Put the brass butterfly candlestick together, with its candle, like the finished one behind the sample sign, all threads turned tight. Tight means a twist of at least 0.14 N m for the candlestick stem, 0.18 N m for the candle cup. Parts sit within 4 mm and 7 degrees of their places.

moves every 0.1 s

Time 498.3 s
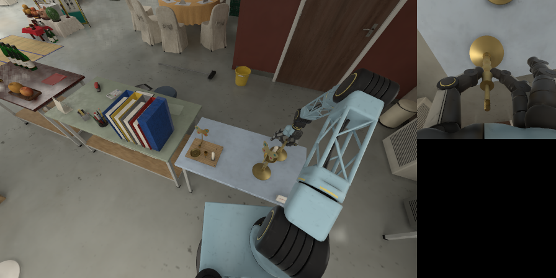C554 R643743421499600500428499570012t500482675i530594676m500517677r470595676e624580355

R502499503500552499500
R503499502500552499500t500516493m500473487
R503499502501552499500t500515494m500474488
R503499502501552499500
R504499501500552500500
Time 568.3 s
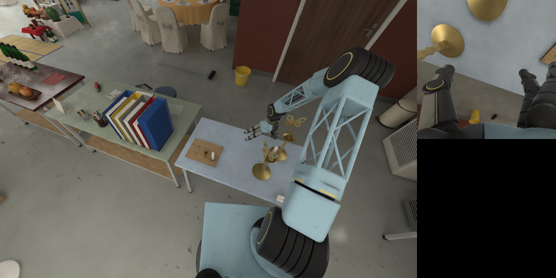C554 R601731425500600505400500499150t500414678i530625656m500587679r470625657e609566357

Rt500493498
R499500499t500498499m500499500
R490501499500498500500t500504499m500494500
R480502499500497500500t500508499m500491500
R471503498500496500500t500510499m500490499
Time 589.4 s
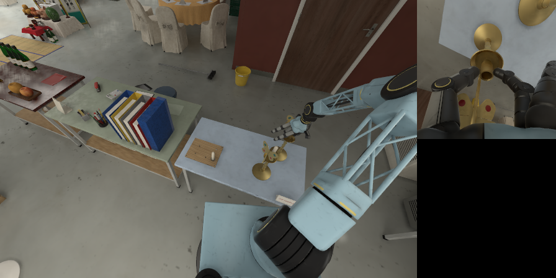C554 R644718421499598517402503480030t500472675i530622659m500525678r470623659e636562333

R499500500500455492500t500502501i500502498r500502498
R501500500500455492500t500505499i500501499m500491498r500501499
R500501500500465494500t500499501i500502498m500500501r500502498
R500500500500483498500t500500501m500500501r500502498
Rt500508497i500501499m500489496r500500499
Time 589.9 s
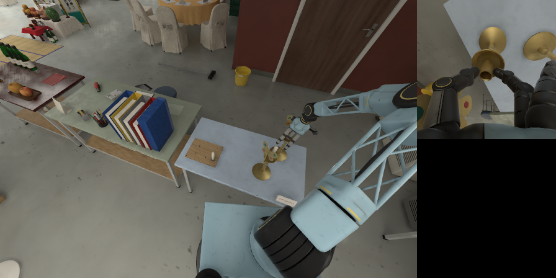C554 R644718421499599517430511429028t500473676i530622660m500524678r470622659e644567328

Rt500518494i500497502m500475490r500496503
Rt500520493i500493506m500472488r500493506
R499500500501511501500t500515495i500492506m500478492r500493505
R499500500500528504500t500513496i500494504m500480493r500495504
R499499500500541507500t500511496i500495503m500483494r500495503
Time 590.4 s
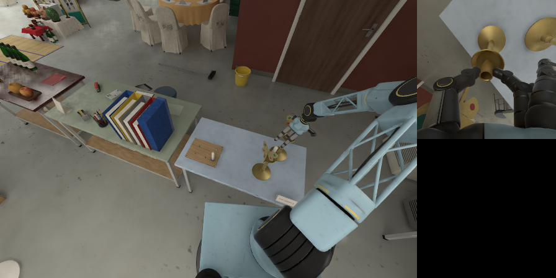C554 R644718421499598517413508451022t500476675i530611668m500522677r470612668e642565330

R500499500500545508500t500510497i500493504m500485495r500494504
R500499500500546508500t500508498i500492505m500487496
R500499501500546508500t500507498i500492505m500488496r500494503
R499500501499546508500t500503499i500499501m500494498r500499501
R499500500499545508500t500499500i500505497m500499500r500503498
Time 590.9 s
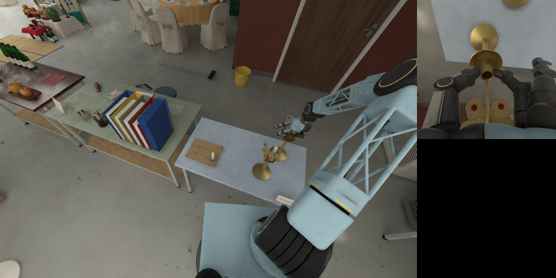C554 R644718421499599517407493535023t500476675i530603673m500523678r470606671e631560337

Rm500500499
R500500500500489498500t500499500m500500499
R500501500500463494500m500501500r500505496
R501501500500454492500t500499500m500502500r500505497
R500500500501453492500t500497500m500503500r500508495
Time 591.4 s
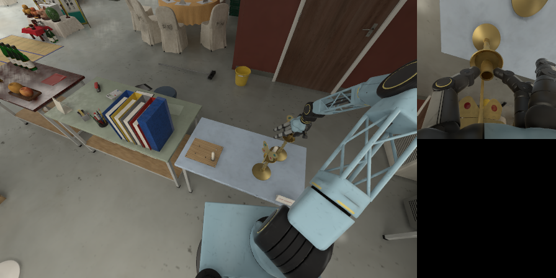C554 R644718421499599517400500497028t500474675i530608670m500525678r470606672e634561335

R499500500501454492500m500503500r500505496
R500500499500455492500t500499500i500516487m500499500r500517486
R500500500500455492500t500509498i500513490m500485496r500514489
Rt500520494i500504497m500470489r500510492
R500500500500511502500t500501501i500506495m500502501r500510492
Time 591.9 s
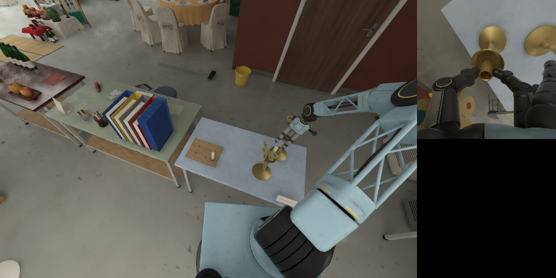C554 R643718421499598517422510439023t500475675i530618662m500521677r470617663e642566329

R500500500500537507500t500506498i500502498m500490497r500505495
R500500500500546508500t500513495i500497503m500478491r500502498
R500500500500547508500t500515494i500492506m500474489r500496503
R500499500500546508500t500513496m500478492r500494505
R500499500500546508500t500506498i500499500m500489496r500500501
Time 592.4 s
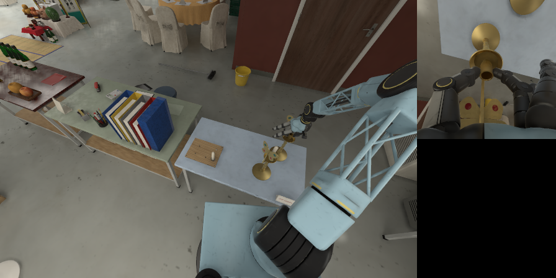C554 R644718421499598517402496519022t500476675i530614666m500522678r470612667e634561335

R500499500500545508500t500499500i500507495m500500499r500505496
Rm500500499
R499499500500489498500t500498500i500504497m500500499r500505496
R500500499500463494500t500499500m500501500
R501501499500454492500t500499500m500501500
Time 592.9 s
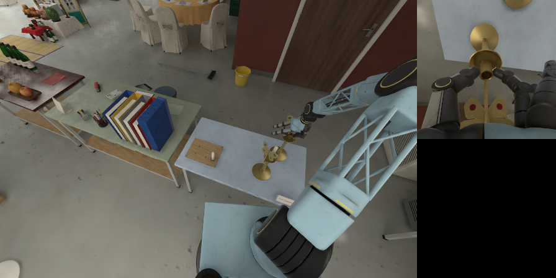C554 R644718421499598517401496515027t500473675i530620661m500524677r470615665e632561336

R500501500500453492500t500497500m500502500
R499501501500454492500t500498500m500502500
R500500500500455492500t500502501i500504496m500502501r500509492
R500500500501455492500t500505499i500502498m500492498r500508493
R500500499t500514496i500496503m500477492r500504496
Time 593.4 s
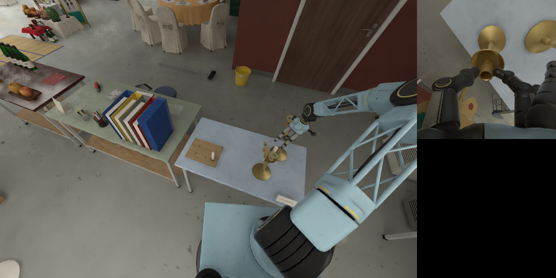C554 R644718421499598518423511437026t500474675i530623658m500523677r470619662e642566329

R500500500500511502500t500499501i500502498m500499501r500506494
R500499501500537507500t500504499i500501500m500494498r500505496
R500499501500546508500t500512496i500496503m500482493r500503498
R500500500500547508500t500518493i500492506m500473488r500497502
R500499500500546508500t500515495m500477491r500493506
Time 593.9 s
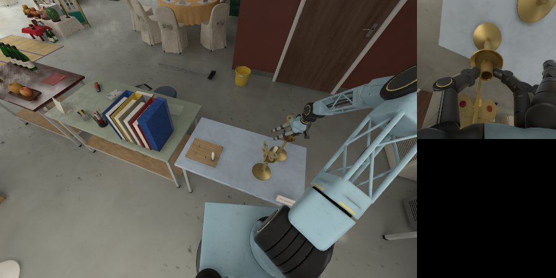C554 R644718421499598518400499502022t500476674i530617663m500522677r470618663e636562334

R500499499499546508500t500507498i500501500m500488496r500497502
R500499499499545508500t500499500i500506496m500501500r500504497
Rt500498501
R499499500500489498500t500497500m500500499
R500500499500463494500t500498500i500501499m500500499
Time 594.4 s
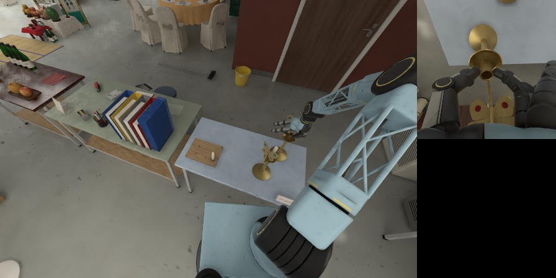C554 R644718421499599517406494532026t500474675i530622660m500524677r470620661e630560337

R500500500500454492500t500498500m500501500
R500500500501453492500t500498500i500501499m500502500
R499501500501454492500i500501499
R501501499500455492500t500502501i500504496m500499501r500504496
R500500500500455492500t500502500m500496499
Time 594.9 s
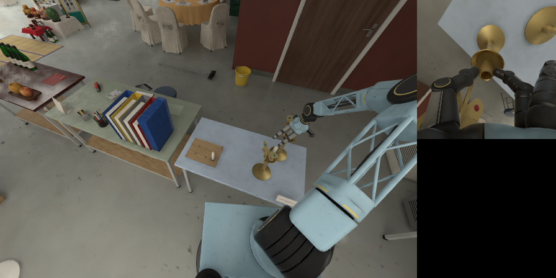C554 R644718421499598517411507456030t500472675i530620661m500525677r470621661e640565331

Rt500510497i500501499m500484495r500501499
R500500500500511502500t500501501i500504496m500499501r500504496
R500499501500537507500t500505499i500504497m500494499r500503497
R500499501500546508500t500512496i500501499m500482493r500500499
R500500500500547508500t500517493i500496503m500473488r500496503
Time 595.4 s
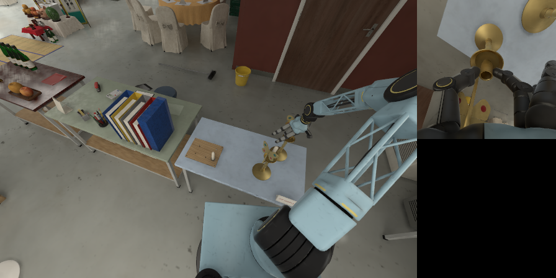C554 R644718421499598517401502484023t500476675i530621660m500522677r470617663e638564332

R500499500500546508500t500513495i500492506m500478491r500494505
R500499500500546508500t500506498i500498502m500489496r500500501
R500499500500545508500t500499501i500504497m500500501r500506496
Rt500498501m500501500
R499499500500489498500t500498501
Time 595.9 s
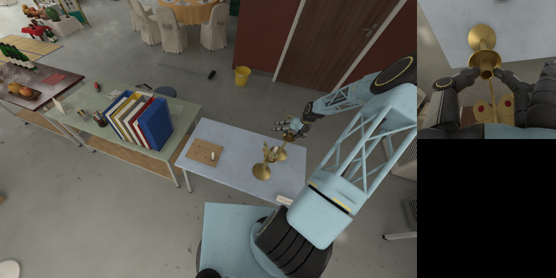C554 R644718421499598517412491546026t500474675i530620661m500523678r470616665e630560338

R500500499500463493500t500499500m500501499
R500501499500454492500t500498500
R500501500500453492500t500497500m500503500
R500500500500454492500
R500500500500455492500t500499500i500504496m500501500r500507493
